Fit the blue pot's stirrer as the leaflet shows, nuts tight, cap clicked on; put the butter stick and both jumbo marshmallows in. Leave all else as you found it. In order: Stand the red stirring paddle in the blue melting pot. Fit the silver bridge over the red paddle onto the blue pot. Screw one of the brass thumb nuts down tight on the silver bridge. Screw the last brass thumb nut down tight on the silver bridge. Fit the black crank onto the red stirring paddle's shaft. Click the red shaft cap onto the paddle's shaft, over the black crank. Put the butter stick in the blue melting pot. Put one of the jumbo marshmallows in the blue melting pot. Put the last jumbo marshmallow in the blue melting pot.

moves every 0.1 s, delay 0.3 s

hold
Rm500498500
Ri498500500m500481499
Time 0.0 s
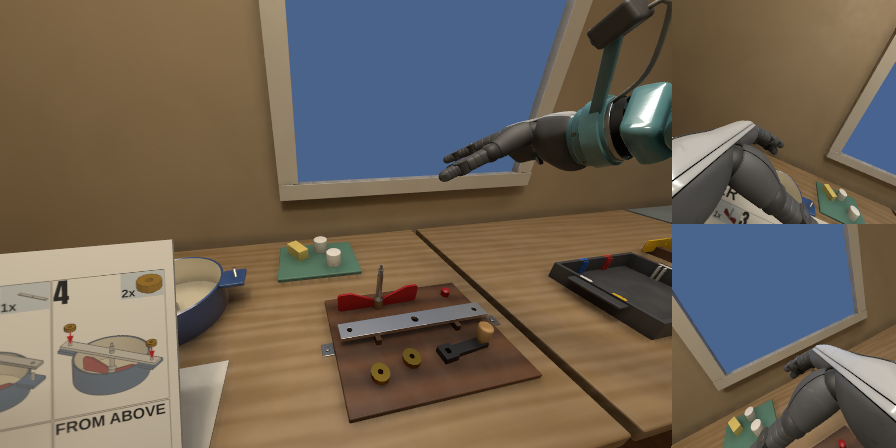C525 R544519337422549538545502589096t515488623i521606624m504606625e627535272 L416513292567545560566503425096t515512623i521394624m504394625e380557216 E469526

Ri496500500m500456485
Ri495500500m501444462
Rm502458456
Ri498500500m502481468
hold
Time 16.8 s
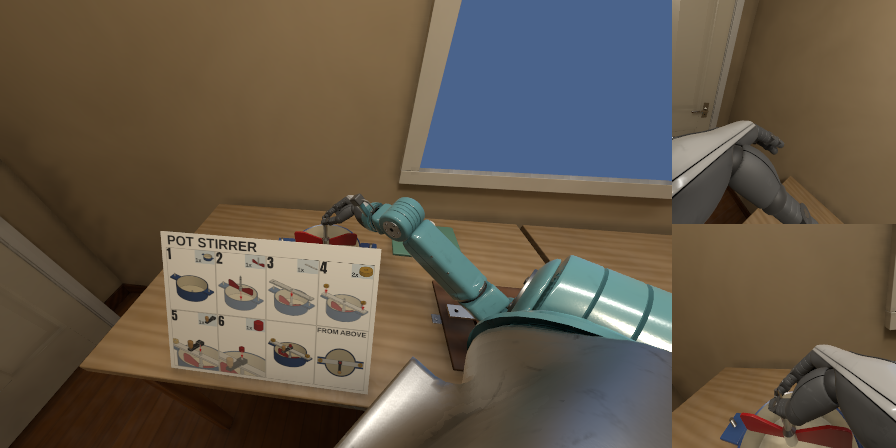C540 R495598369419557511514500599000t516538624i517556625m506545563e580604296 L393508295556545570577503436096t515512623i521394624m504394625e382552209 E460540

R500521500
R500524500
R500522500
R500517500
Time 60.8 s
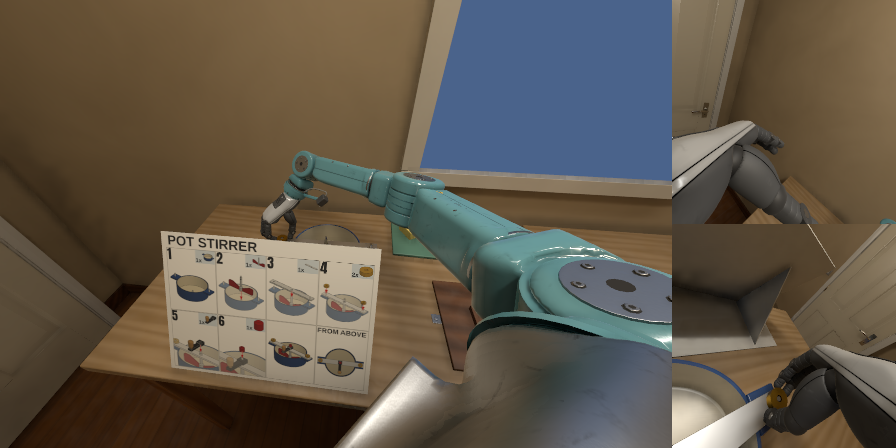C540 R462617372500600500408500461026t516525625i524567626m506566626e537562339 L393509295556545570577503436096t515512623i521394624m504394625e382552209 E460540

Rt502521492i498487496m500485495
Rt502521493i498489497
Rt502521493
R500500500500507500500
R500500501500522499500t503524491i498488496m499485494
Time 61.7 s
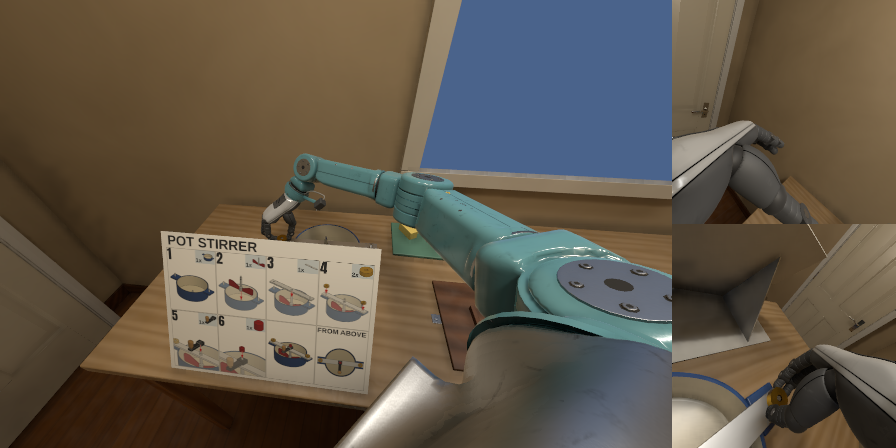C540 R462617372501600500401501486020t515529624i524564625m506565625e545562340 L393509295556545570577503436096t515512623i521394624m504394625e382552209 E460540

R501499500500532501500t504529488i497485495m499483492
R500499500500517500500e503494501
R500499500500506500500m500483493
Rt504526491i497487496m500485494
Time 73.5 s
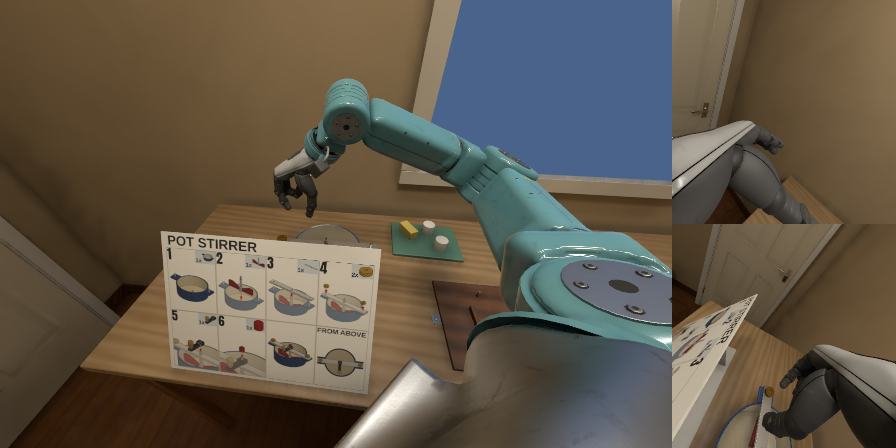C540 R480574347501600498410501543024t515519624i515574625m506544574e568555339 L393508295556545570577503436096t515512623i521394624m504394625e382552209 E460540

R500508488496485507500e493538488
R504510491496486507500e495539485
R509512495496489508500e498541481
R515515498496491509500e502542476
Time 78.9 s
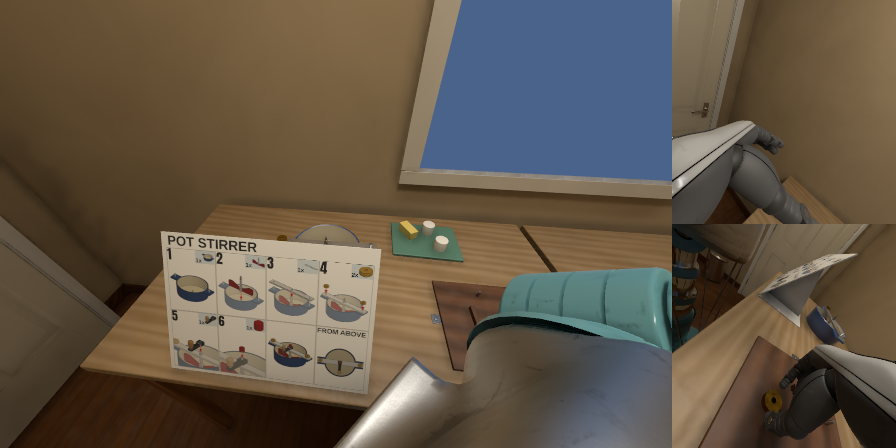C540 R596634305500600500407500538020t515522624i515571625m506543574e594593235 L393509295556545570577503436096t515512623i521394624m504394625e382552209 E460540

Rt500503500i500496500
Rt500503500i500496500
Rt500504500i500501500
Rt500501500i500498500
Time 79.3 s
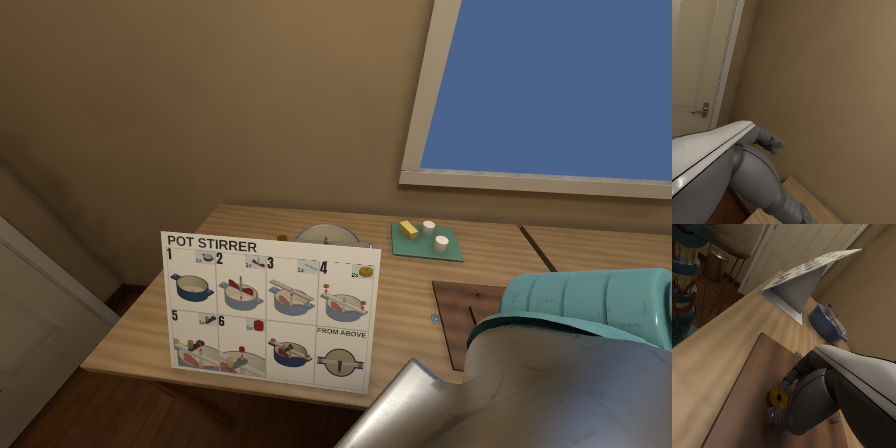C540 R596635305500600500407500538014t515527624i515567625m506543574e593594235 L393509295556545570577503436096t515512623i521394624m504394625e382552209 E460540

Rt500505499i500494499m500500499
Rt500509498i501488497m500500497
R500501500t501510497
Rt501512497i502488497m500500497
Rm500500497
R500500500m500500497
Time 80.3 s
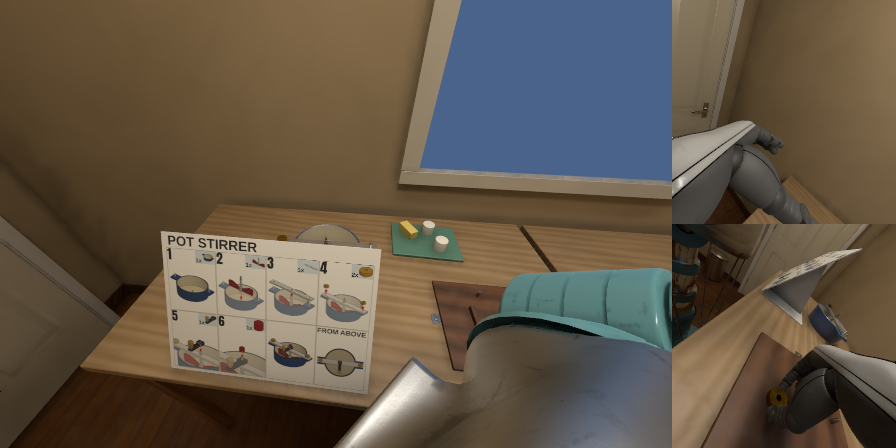C540 R596635305500600500407500538012t515528624i516565625m506544568e593594235 L393509295556545570577503436096t515512623i521394624m504394625e382552209 E460540

R489485510500497500500m500500497e510494505
R476485521500495500500e516492513
R465486530500493500500
R460486534500492500500m500501499
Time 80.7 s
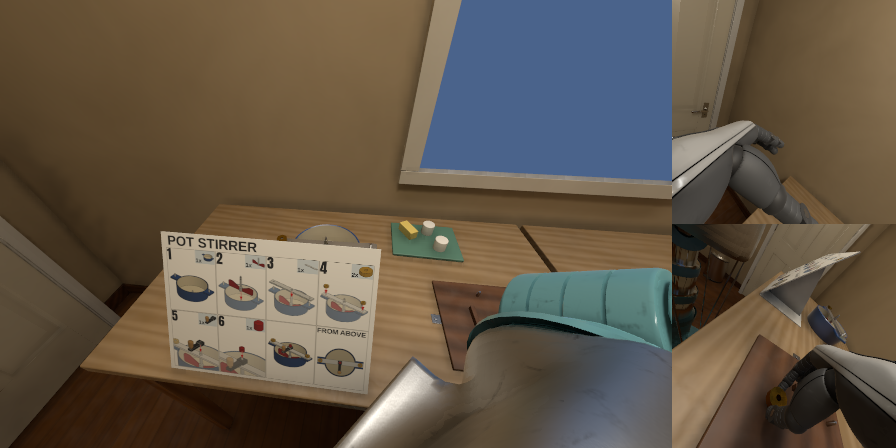C540 R594632307500600500407500536012t515528624i516565625m506544565e595592236 L393509295556545570577503436096t515512623i521394624m504394625e382552209 E460540

R459486536500491500500
R459486536500491501500
R458486536500491501500
R458486536501491500500
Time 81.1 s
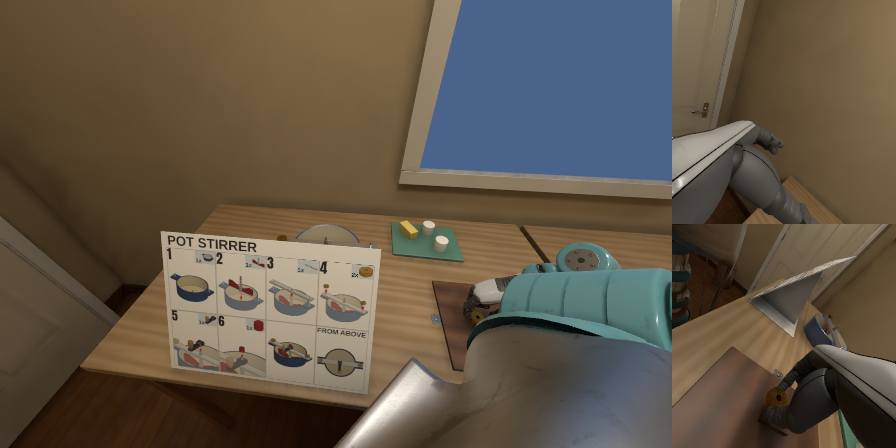C540 R579626320501600500403501525012t515528624i516565625m506544563e601593250 L393509295556545570577503436096t515512623i521394624m504394625e382552209 E460540

R459486536501491500500
R459486536500491501500
R459486535500491501500
R459486535501492501500
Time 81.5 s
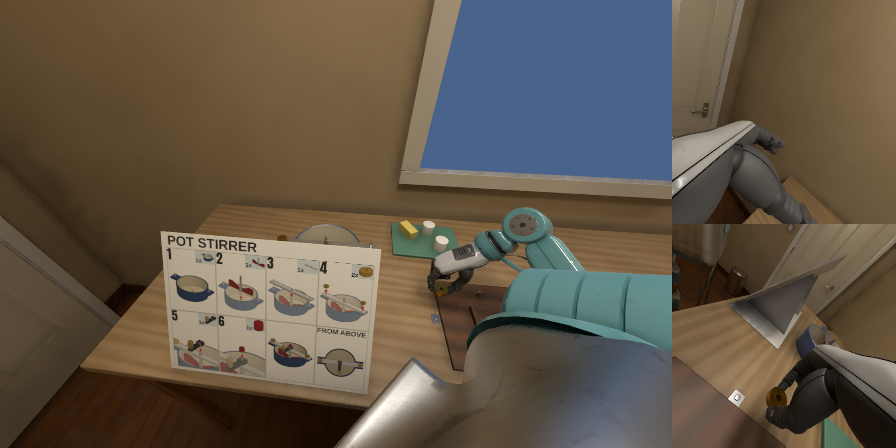C540 R561620336501600500401501512012t515528624i516565625m506545563e603593272 L393509295556545570577503436096t515512623i521394624m504394625e382552209 E460540

R459486536501492501500
R459486536500491501500e483484555
R460486535500491500500e479482552
R461488533501491500500
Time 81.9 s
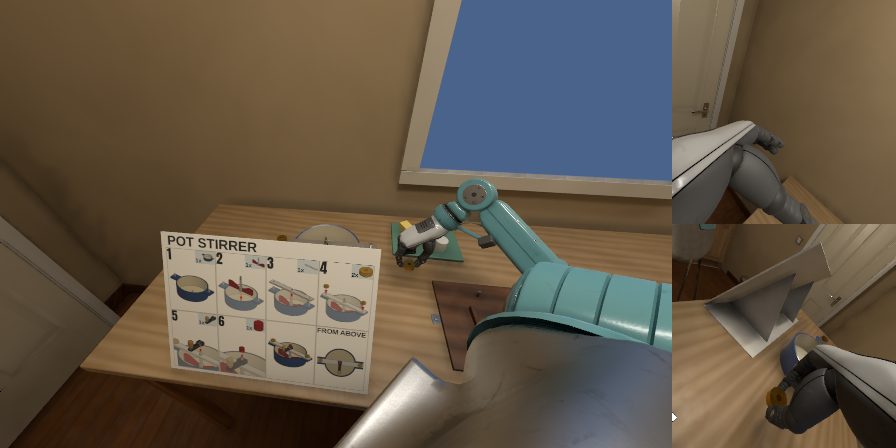C540 R544614351500600500400500499012t515528624i516565625m506545563e600588296 L393509295556545570577503436096t515512623i521394624m504394625e382552209 E460540

R469494527501493501500
R481504517
R490508508
R496505502501499501500
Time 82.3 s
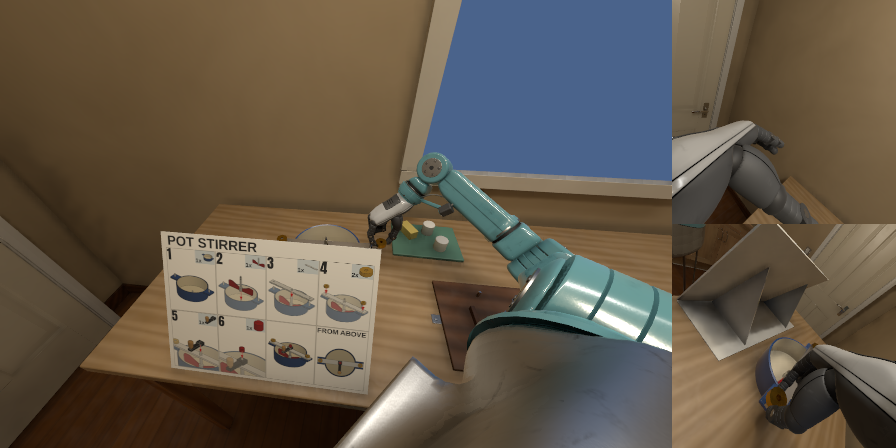C540 R529610364501600500401501487012t515528624i516565625m506545563e591580315 L393509295556545570577503436096t515512623i521394624m504394625e382552209 E460540

hold
hold
hold
R500501500
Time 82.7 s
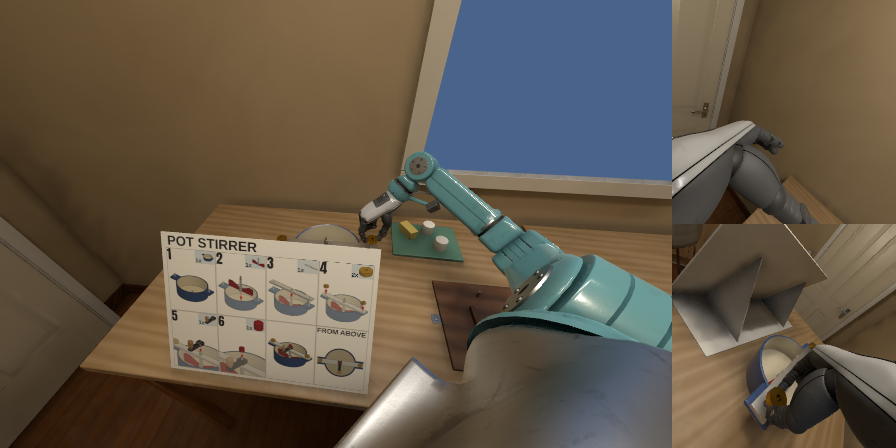C540 R526612366500600500401500485012t515528624i516565625m506545563e589581317 L393509295556545570577503436096t515512623i521394624m504394625e382552209 E460540

hold
R499503500499500501500
R499504500
R500505500
R501506500
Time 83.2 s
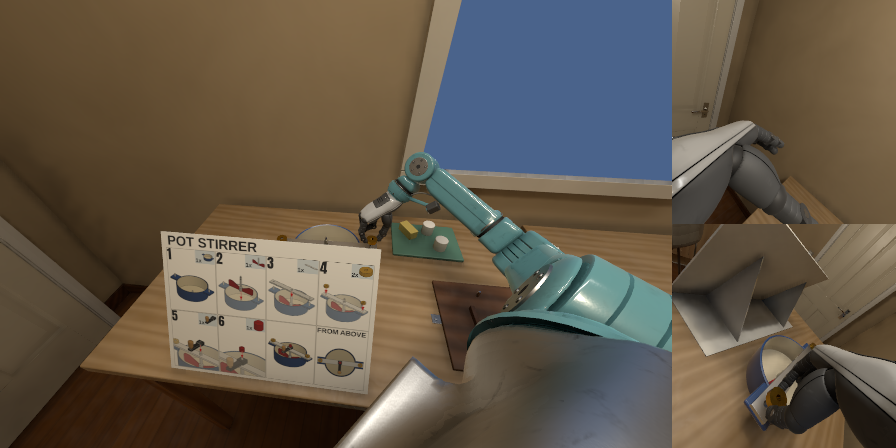C540 R526613366499600500401499485012t515528624i516565625m506545563e589582317 L393509295556545570577503436096t515512623i521394624m504394625e382552209 E460540

R500506500
R500506500
R500504500
hold
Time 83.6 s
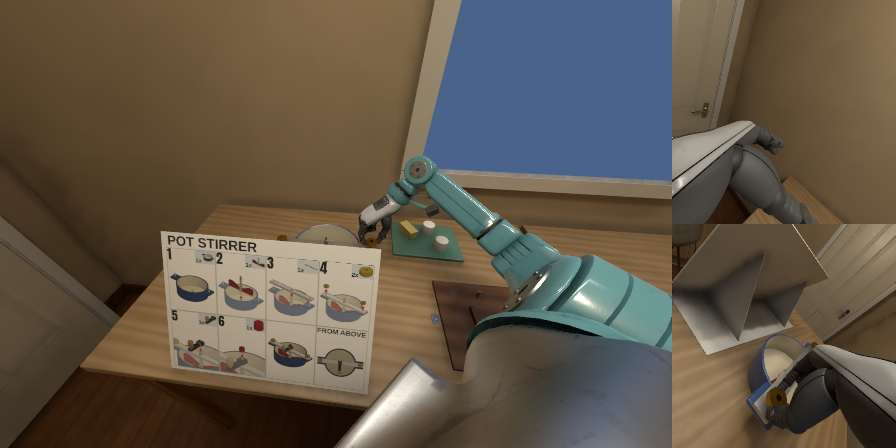C540 R526615366499600499401499485012t515528624i516565625m506545563e588583316 L393509295556545570577503436096t515512623i521394624m504394625e382552209 E460540

R500500500
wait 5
R500500500500516500500
R500500500500531500500
R500500500500538500500t503512497i501489497
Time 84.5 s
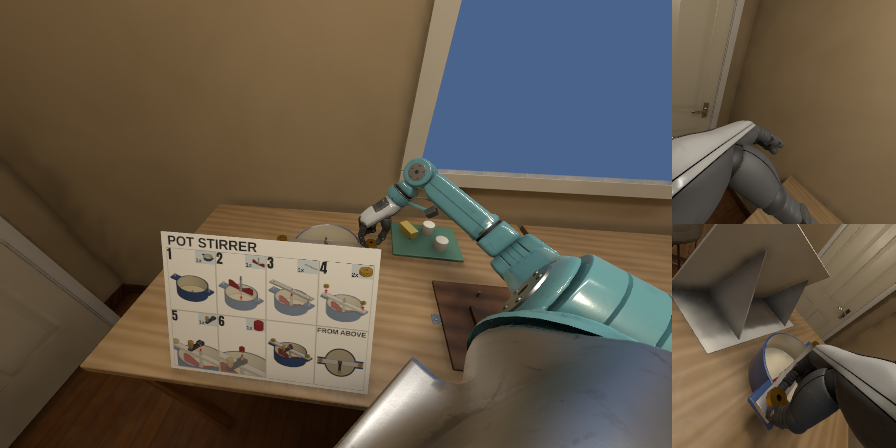C540 R526616366499600500401499485012t515528624i516565625m506545563e588583316 L393509295556545570577503436096t515512623i521394624m504394625e382552209 E460540

R500500500500539500500e508514477
R500500500500539500500
R500500500500536500500t502509498i501492498
R500500500500524500500t500503499i500497499
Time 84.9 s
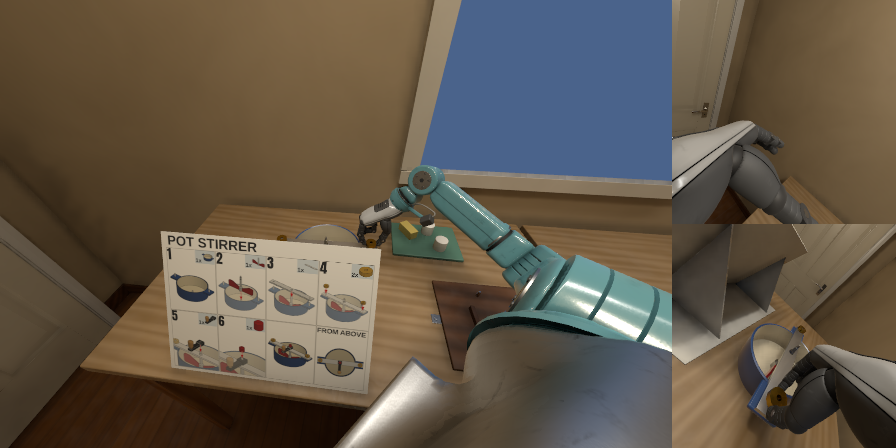C540 R526616366499600500404499527012t515528624i516565625m506545563e593587308 L393509295556545570577503436096t515512623i521394624m504394625e382552209 E460540

R499500500500511500500t499500500i500501500
Rt499499500i500501500
R500501499499501500500t500498500i500502500
R504501497i500503500
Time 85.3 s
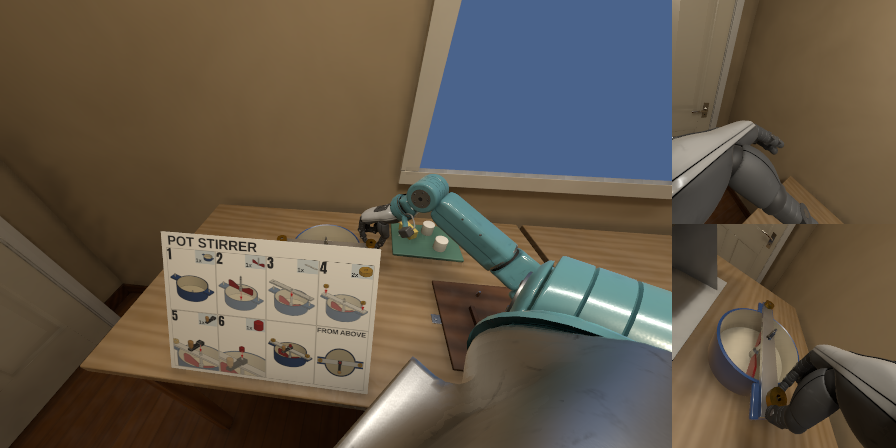C540 R526616366499600500423499564013t515527624i515566625m506545563e593590303 L393509295556545570577503436096t515512623i521394624m504394625e382552209 E460540

R508502496500499499500t500495500i500506500m500500502
R512502500500493499500t500494500i500507500m500499506
R516502506500486500500m500498507
R519501506500483500500i500501499m500499507
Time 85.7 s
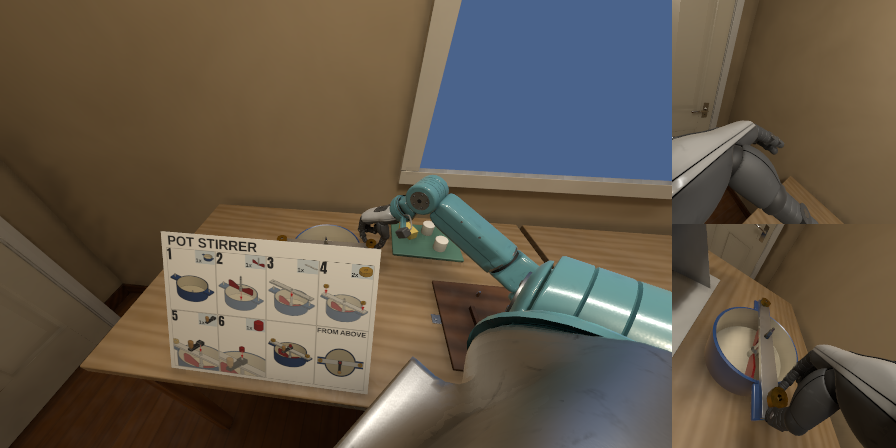C540 R527616365499600500424500565018t515525624i515570626m506545563e594591302 L393509295556545570577503436096t515512623i521394624m504394625e382552209 E460540

R519500501500482500500i500498499m500500505
R515499494500482500500m500501504
R510499490500482500500i500495500
R504500486500481500500i501493500
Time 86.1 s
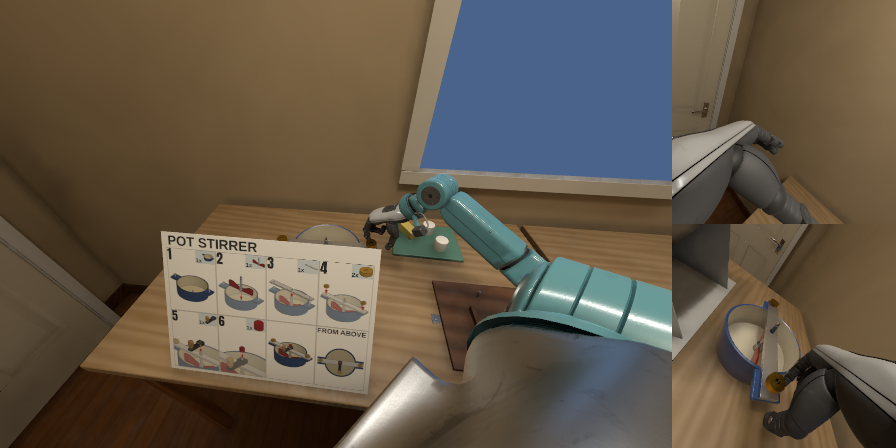C540 R534616367500600500413500550026t515520624i515579625m506543571e597587302 L393509295556545569577503436096t515512623i521394624m504394625e382552209 E460540

R497500484499481500500i502493500
R489501486499481499500i502499500
R485502494500481499500i501502501
R483502502500481500500i501505501
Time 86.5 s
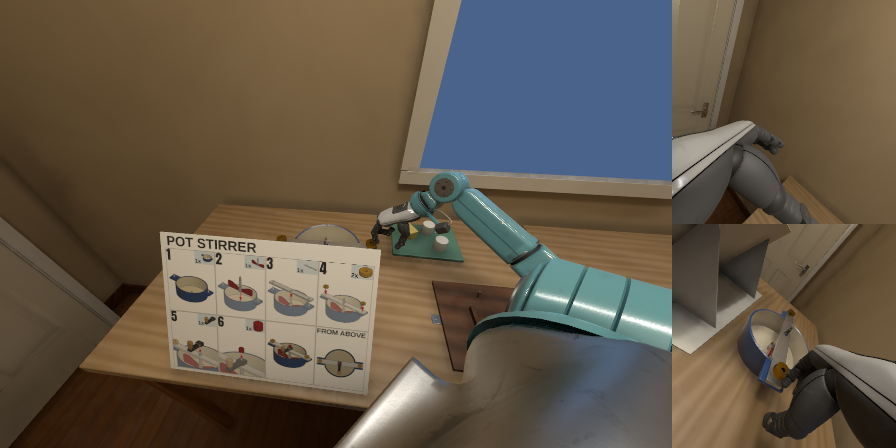C540 R537616363499600501404499526023t515519624i514571625m506544574e598585302 L393509295556545569577503436096t515512623i521394624m504394625e382552209 E460540

R483501508500482500500i500506501
R486500514500485500500i499507501
R491499518500489500500i499507501
R497500520500494500500i498505501
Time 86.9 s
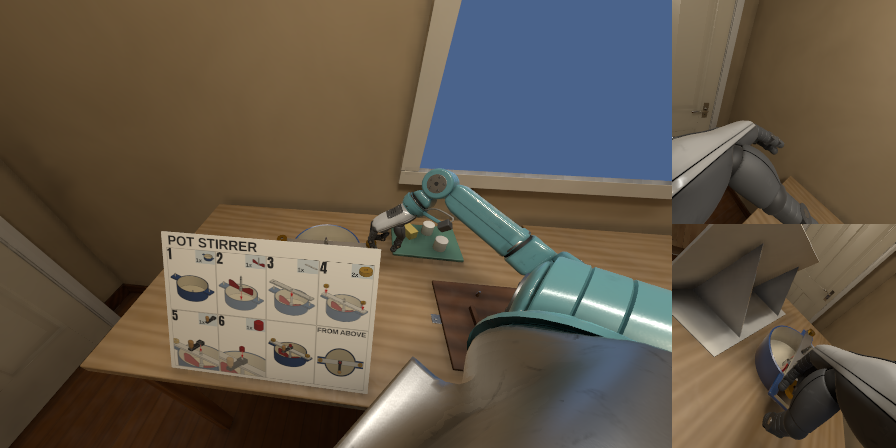C540 R532617362500600500400500500022t515519624i517569625m506544574e595582310 L393509295556545570577503436096t515512623i521394624m504394625e382552209 E460540

R503500518i498501500
R509500513i499498500
R513500509
R515500504i500496499
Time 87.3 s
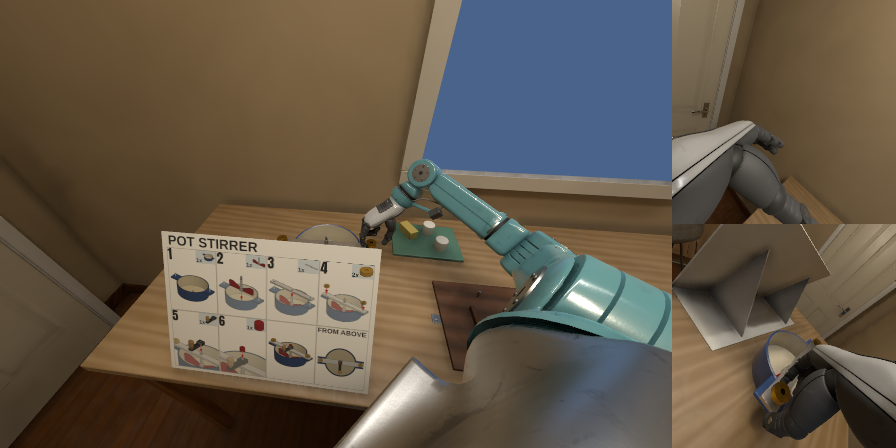C540 R529617368500600500401500486027t515519624i515578626m506544574e590580317 L393509295556545570577503436096t515512623i521394624m504394625e382552209 E460540

R516500497i501495499
R514500490i501493499
R510500484500499499500i502493500
R503501480i502496500
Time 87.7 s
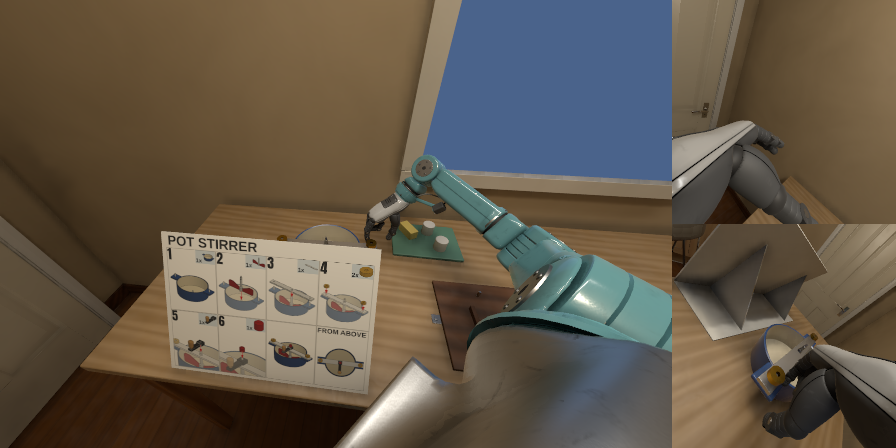C540 R534616371499600500401499486027t515519624i514579626m506544574e592578316 L393509295556545570577503436096t515512623i521394624m504394625e382552209 E460540

R495501481
R489502485i501503500
R485501490i500505501
R483501496i500507501
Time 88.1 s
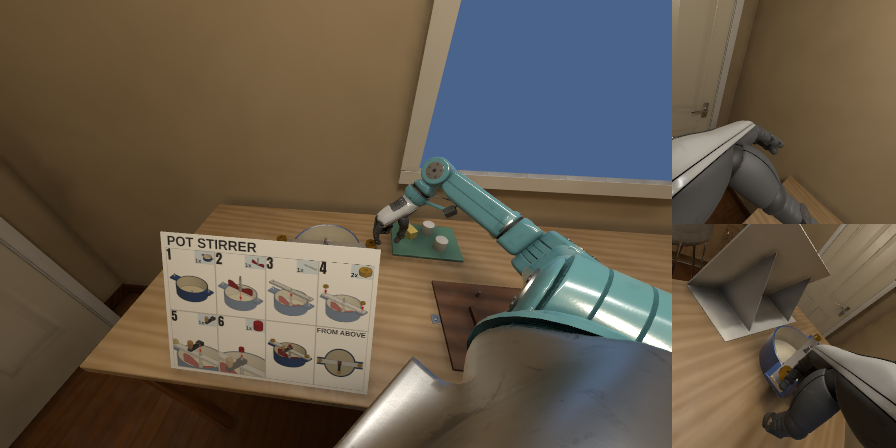C540 R537616366500600500401500486022t515519624i515569625m506544574e595579312 L393509295556545570577503436096t515512623i521394624m504394625e382552209 E460540

R482501503i499509501
R485500510i499509501
R490500515i498508501
R497500517
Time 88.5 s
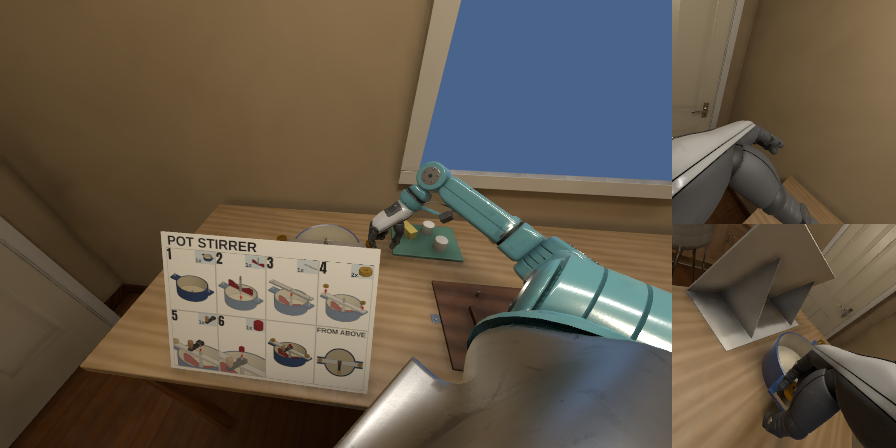C540 R532617363500600500401500485022t515519624i517569625m506544574e594580313 L393509295556545570577503436096t515512623i521394624m504394625e382552209 E460540

R503500516i498500500
R509500513i500497500
R513500509i500495499
R515500503
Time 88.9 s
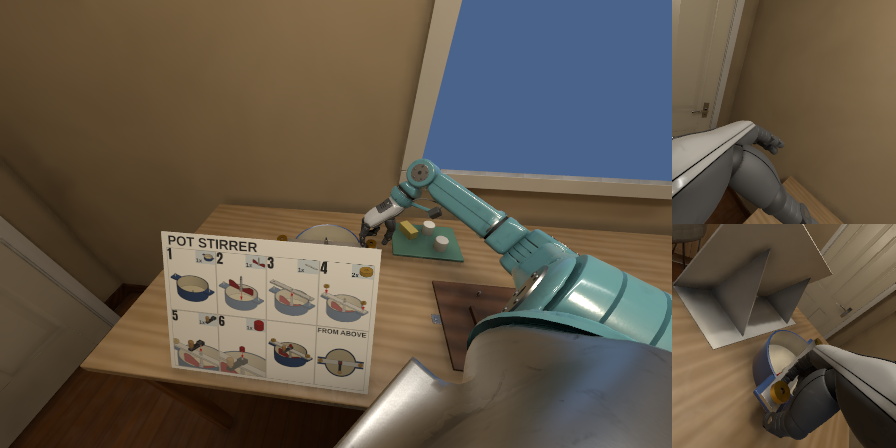C540 R529617368500600500401500486027t515519624i515579626m506544574e590579317 L393509295556545570577503436096t515512623i521394624m504394625e382552209 E460540

R516500497i501493499
R514500490
R510500484i502493500
R503501480i502496500
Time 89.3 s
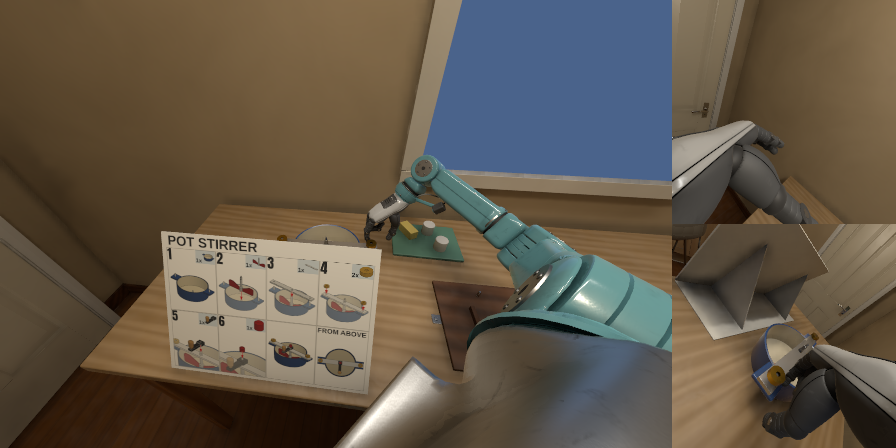C540 R534617371500600500401500486027t515519624i514578625m506544574e592578316 L393509295556545570577503436096t515512623i521394624m504394625e382552209 E460540

R495501481i502500501
R489501485i501503501
R485501490i500505501
R483501496i500507501
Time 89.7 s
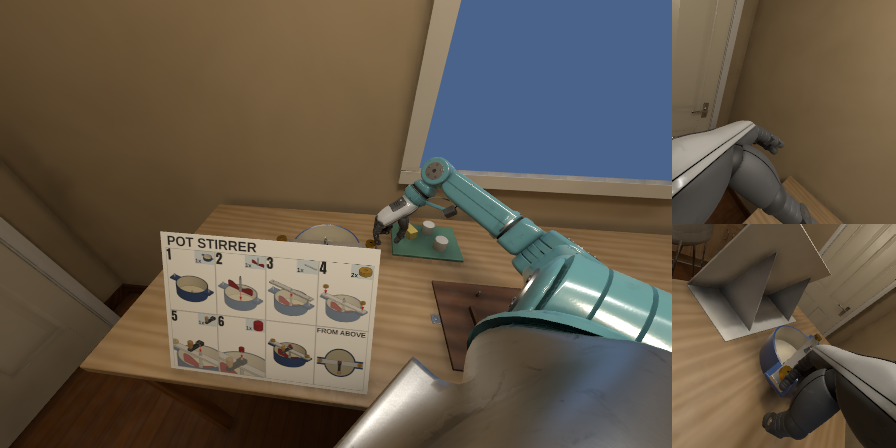C540 R537616366500600500401500486022t515519624i515568624m506544574e596579312 L393509295556545570577503436096t515512623i521394624m504394625e382552209 E460540

R483501503i499509501
R486501510i499509501
R490500515i498508500
R497500517
